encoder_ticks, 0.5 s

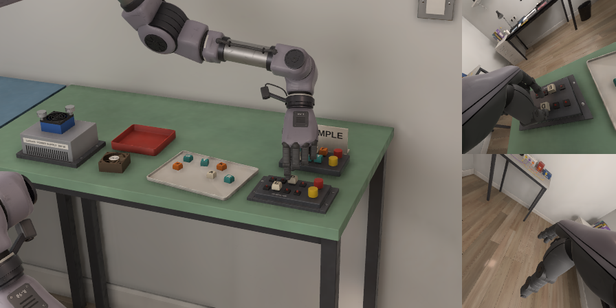R joints 21 22 82 23 -67 -3, 592 -425 190, 0 0 -100, 100 0 0, 96, tips 15 -12 123, 26 105 124, 5 106 125, -16 106 122, -40 102 103. L joints 17 30 64 66 -77 -84, 465 425 55, 0 0 -100, -44 90 0, 13, tips 15 -27 124, 22 -66 126, 5 -43 73, -11 -41 65, -27 -38 59. Torso joints 733. Base. Camera 1190 -923 860, -49 75 -45, 84 54 -3
2292,2296,2983,2307,1283,2013,96,15,-12,123,26,105,124,5,106,125,-16,106,122,-40,102,103,2237,2390,2772,2797,1173,1097,13,15,-27,124,22,-66,126,5,-43,73,-11,-41,65,-27,-38,59,733,0,0,2048

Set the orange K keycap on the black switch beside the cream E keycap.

2292,2296,2984,2307,1283,2013,96,15,-12,123,26,105,124,5,106,125,-16,106,122,-40,102,103,2033,2491,2983,2917,1181,1092,14,15,-26,124,22,-66,126,5,-43,74,-11,-40,66,-27,-38,59,733,0,0,2048
